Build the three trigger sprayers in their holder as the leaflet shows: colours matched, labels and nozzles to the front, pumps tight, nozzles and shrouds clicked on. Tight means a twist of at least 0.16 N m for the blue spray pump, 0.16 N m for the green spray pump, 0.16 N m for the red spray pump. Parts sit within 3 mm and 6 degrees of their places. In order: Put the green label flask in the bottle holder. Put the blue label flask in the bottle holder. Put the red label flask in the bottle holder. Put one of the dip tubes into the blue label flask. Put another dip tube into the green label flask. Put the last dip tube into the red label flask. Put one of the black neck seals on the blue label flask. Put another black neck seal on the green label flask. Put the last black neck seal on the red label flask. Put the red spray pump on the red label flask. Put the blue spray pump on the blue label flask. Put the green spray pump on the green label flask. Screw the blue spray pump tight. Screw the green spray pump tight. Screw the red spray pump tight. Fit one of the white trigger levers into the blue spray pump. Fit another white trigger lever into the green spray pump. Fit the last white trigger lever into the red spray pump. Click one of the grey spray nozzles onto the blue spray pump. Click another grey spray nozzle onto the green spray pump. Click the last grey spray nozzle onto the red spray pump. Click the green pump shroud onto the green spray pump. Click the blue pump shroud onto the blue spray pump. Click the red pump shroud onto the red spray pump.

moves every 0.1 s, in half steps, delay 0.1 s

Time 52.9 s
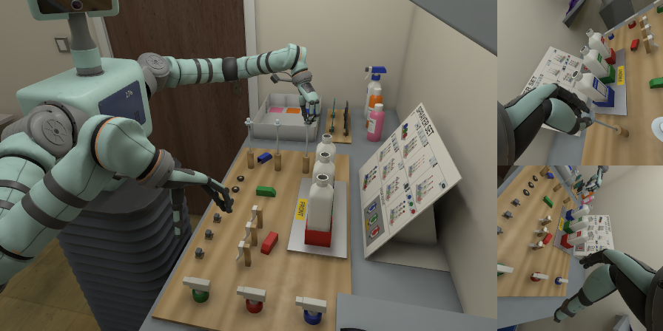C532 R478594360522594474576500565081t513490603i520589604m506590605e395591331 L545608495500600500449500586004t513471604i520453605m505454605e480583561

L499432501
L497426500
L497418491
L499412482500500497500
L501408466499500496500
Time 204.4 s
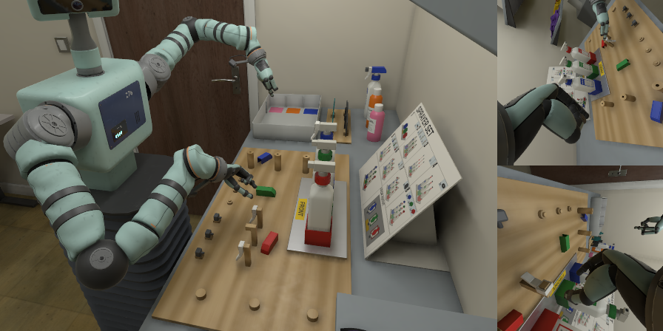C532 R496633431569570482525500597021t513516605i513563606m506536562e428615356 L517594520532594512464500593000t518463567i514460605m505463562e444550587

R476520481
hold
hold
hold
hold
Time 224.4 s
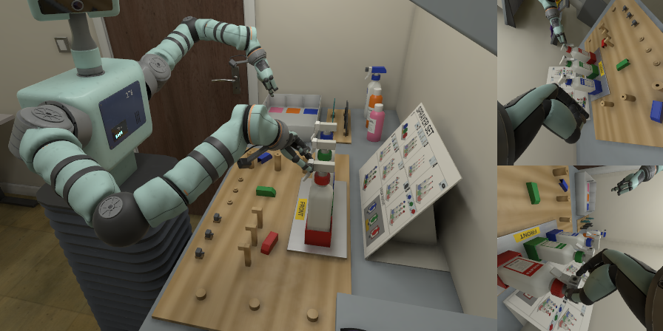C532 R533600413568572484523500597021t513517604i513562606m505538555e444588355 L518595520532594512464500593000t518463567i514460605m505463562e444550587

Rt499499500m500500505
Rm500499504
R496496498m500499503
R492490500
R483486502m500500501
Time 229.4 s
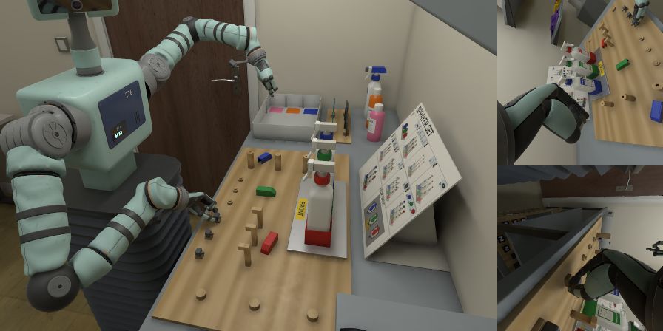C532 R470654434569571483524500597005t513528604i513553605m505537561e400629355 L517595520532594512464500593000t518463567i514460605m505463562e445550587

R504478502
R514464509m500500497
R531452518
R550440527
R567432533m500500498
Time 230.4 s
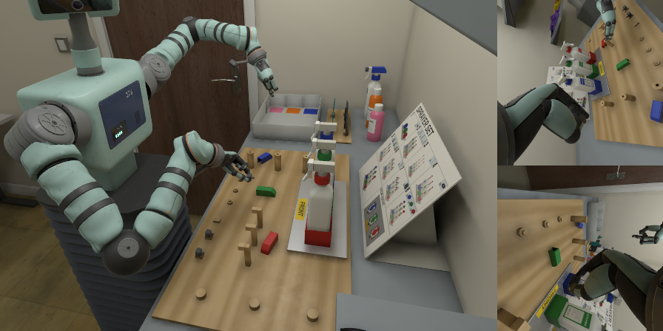C532 R500626449568571483524500597005t513528604i513553605m506537554e438618371 L518595520532594512464500593000t518463567i514460605m505463562e444550587

R582436540m500501499
R584438542
R584440542
R582440540500498497500
R578442539
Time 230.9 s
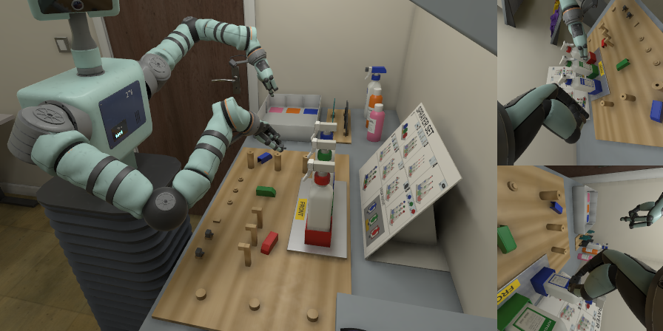C532 R524610461568571484523500597005t513528604i513553605m506538553e456602386 L518595520532594512464500593000t518463567i514460605m505463562e444550587

R570446536
R556456527e529440539
R536470515e519450520
R520480506
hold
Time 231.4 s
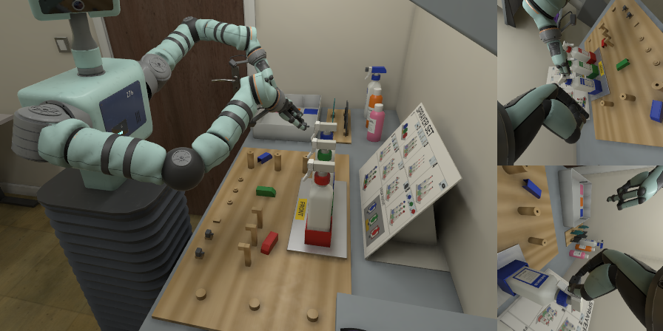C532 R537601468569571484522500597005t513528604i513553605m506538553e462589394 L518595520532594512464500593000t518463567i514460605m505463562e444550587

hold
hold
hold
hold
R500498497500498500500
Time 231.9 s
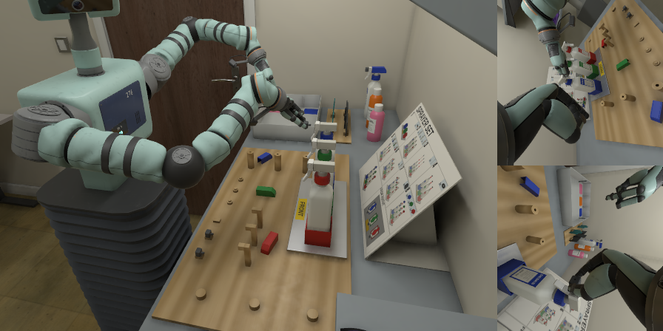C532 R537600468569570484522500597005t513528604i513553605m506538553e463588395 L517595520532594512464500593000t518463567i514460605m505463562e444550587

R502498496500496500500
R503496494497496500500
R506496494497496500500
R509496495
R510494496501500501500
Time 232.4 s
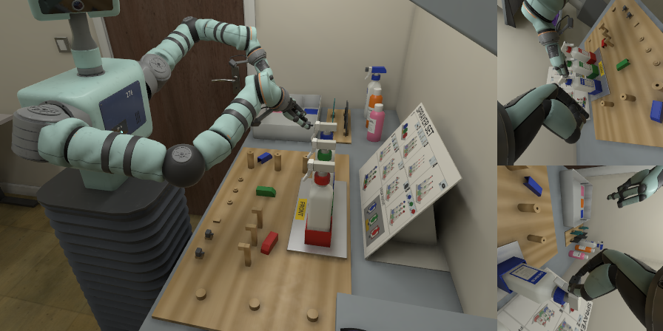C532 R539600467570570485519501598005t513528604i513553605m506538553e463587395 L518595520532594512464500593000t518463567i514460605m505463562e444550587

R511492495501500504500
R514492495501500504500
R516494493
R516496493501500501500
R513498493
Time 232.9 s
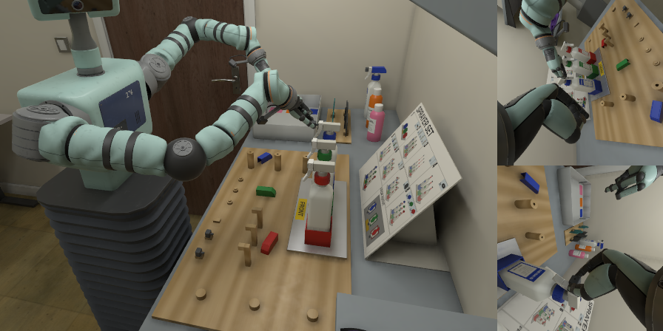C532 R544599467567573486519501598005t515528604i513553605m506538553e464584398 L517594520532594512464500593000t518463567i514460605m505463562e444550587

R510500493t499517494
R509500495
hold
R499498496
R494500497499500499500
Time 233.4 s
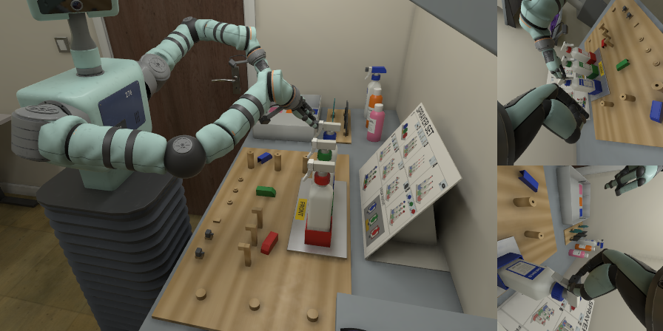C532 R545599466567573487519501598005t514528604i513553605m506538553e464584398 L517594520532594512464500593000t518463567i514460605m505463562e445550587

R489502500497500497500
R482502501499500496500
R482500501500500494500
R487500501499500496500
hold
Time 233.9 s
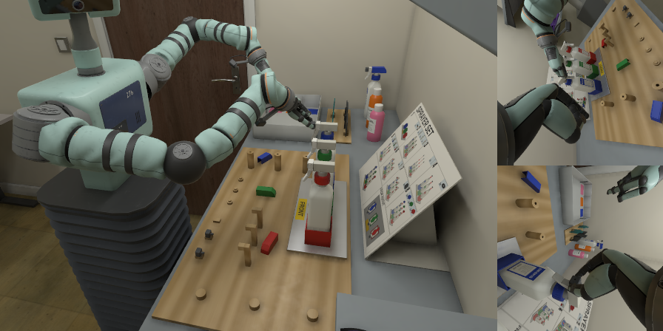C532 R542600467570570486519501598005t513528604i513553605m506538553e463586396 L518595520532594512464500593000t518463567i514460605m505463562e444550587

hold
hold
Rt500513496i502487496
Rt500504499i501495499
Rt500499500i500501500
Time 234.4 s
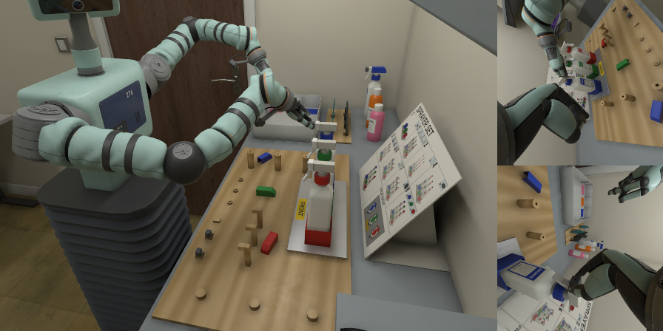C532 R542600467570570485519502598006t512527604i513553605m506538553e463586396 L518595520532594512464500593000t518463567i514460605m505463562e444550587

Rt500499500i500501500
Rt500499500i500502500
Rt500498500i500502500
Rt500493500i500506500m500500501
R496496498t500492500m500499504
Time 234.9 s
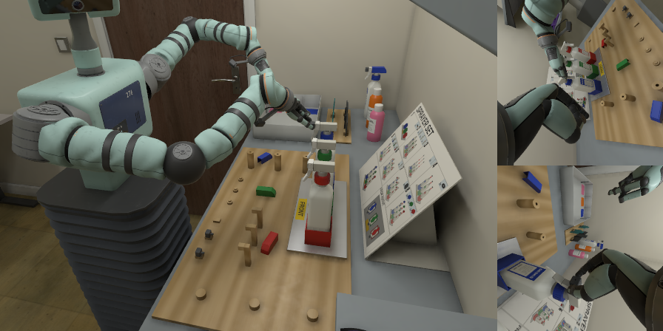C532 R542600467570570485519502598010t512525605i513556605m506538553e463586396 L518595520532594512464500593000t518463567i514460605m505463562e444550587

Rt500494500i500503500m500498506
Rm500499506
Rm500500505
R490492498
R482486498m500500502
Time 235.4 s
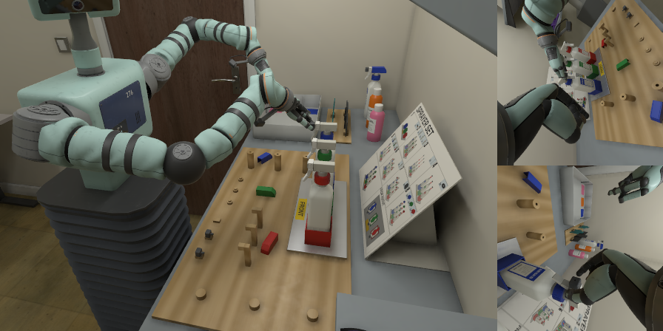C532 R542600467570570485519502598018t512518605i513560605m506536561e463586396 L518595520532594512464500593000t518463567i514460605m505463562e444550587

R468486492
R451492486
R431508474
R419524461500502500500
R413538453
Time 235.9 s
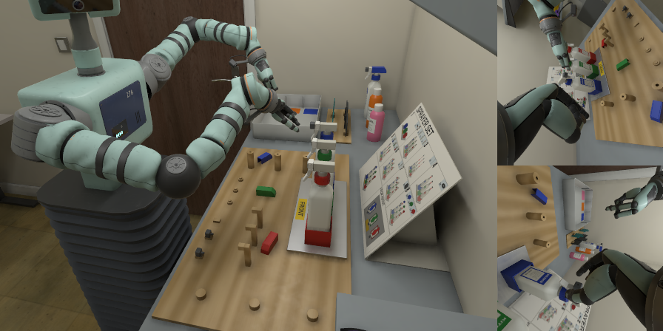C532 R527601462570570485520501598018t512518605i513560605m506536562e460592385 L518595520532594512464500593000t518463567i514460605m505463562e444550587

R409548448501502501500
R409552445
R412554445500502503500
R414558444
R414560444
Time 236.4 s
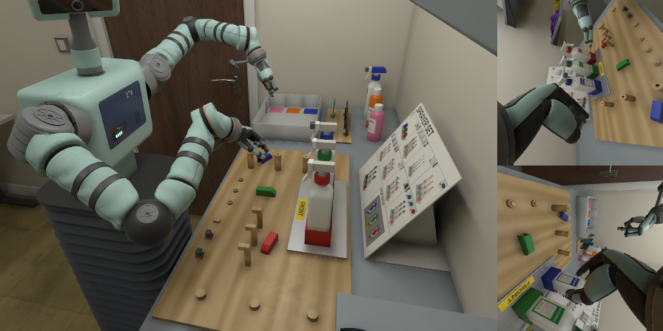C532 R503616447570570485521501598018t512518605i513560605m506536562e445606366 L518595520532594512464500593000t518463567i514460605m505463562e444550587

R415560443501502501500
R415560443
R417560444
R418562443499502501500
R418562443
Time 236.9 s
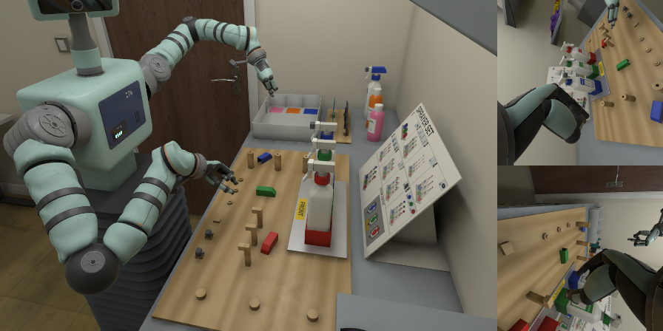C532 R480633432569570484522500597018t512518605i513560605m506536562e418616350 L517595520532594512464500593000t518463567i514460605m505463562e444550587

R419558447500502500500e376516463
R435544460e363554506
R453530473e334612586
R461526476e318628657
R464524474500502500500e338596690
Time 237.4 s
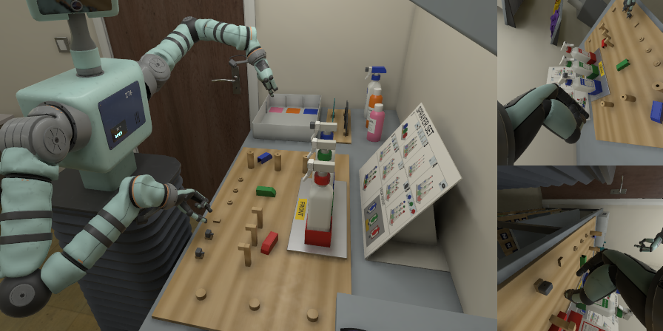C532 R465644422569571485522499597018t512518605i513560605m506536562e387629353 L517594519532594512464500593000t518463567i514460605m505463562e444550587

R469520477e388554670
R481514485497504500500e438524614
R492506494e476508553
R499500496500502500500e495502518
R500498497
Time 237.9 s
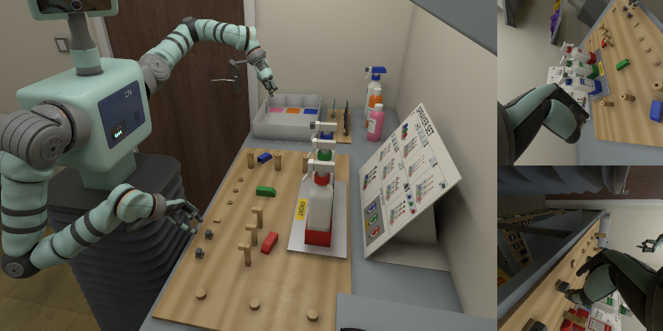C532 R459648418569571483524500597018t512518605i513560605m506536562e361643387 L517595520532594512464500593000t518463567i514460605m505463562e445550587

hold
hold
hold
R501500499
R506504497
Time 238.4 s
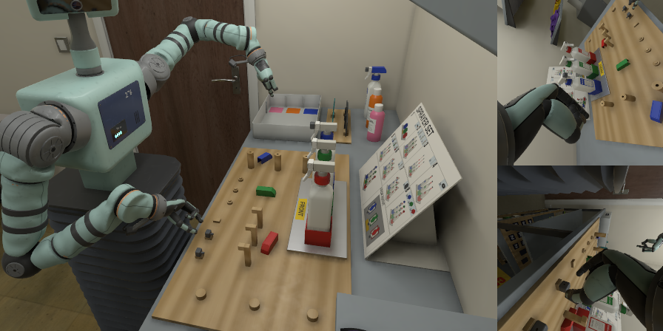C532 R459649418569571483524500597018t512518605i513560605m506536562e360643388 L517595520532594512464500593000t518463567i514460605m505463562e445550587

R511510495
R517516495500502500500
R519516493
R517514495
R510512496
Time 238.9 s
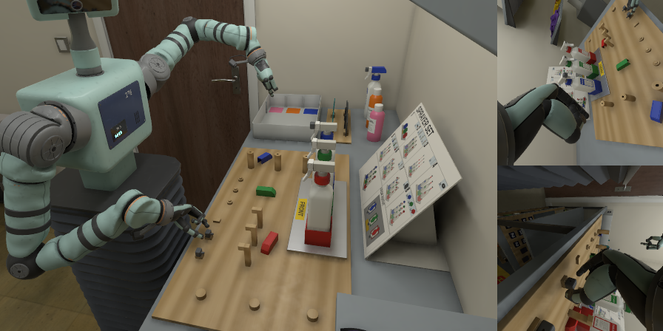C532 R464653417568571482525500597018t512518605i513560605m506536562e363644388 L517595520532594512464500593000t518463567i514460605m505463562e445550587

R506506497
hold
R499498499
hold
hold
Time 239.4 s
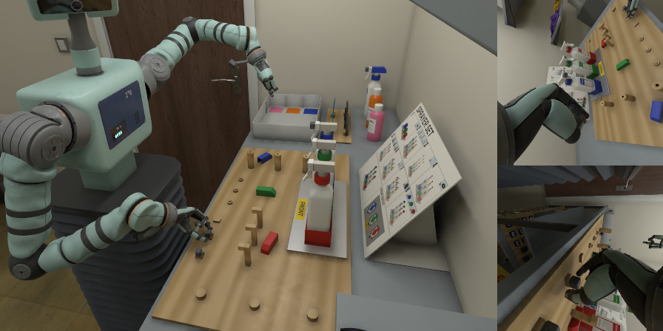C532 R465654417568571482525500597018t512518605i513560605m506536562e364644387 L517595520532594512464500593000t518463567i514460605m505463562e445550587

Rt501503500i500498500
Rt501505500i500496500
Ri500496500
Rt500505500i500496500
Rt500504500i500495500
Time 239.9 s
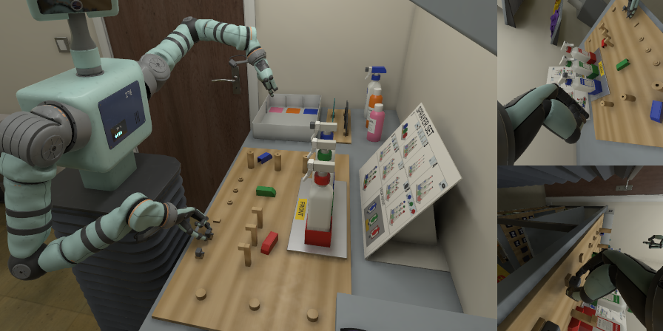C532 R465654417568571482525500597012t513522605i513557605m506536562e364644387 L517595520532594512464500593000t518463567i514460605m505463562e445550587

Rt500504500
Rt500504500i500495500
Rt500501500i500499500
Rt500507498i501492498m500500499
Rt501514495i502486495m500500497
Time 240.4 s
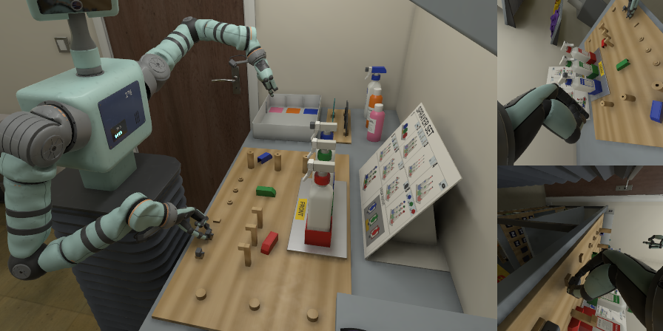C532 R465654417568571482525500597007t513526605i513553606m506536562e364644387 L517595520532594512464500593000t518463567i514460605m505463562e445550587

R499496499t501519493i503482493
R499492499m500500497
R503484500i504481493m500500497
R513466505t502518494i503481493e532508505
R529450511m500500497e559514504
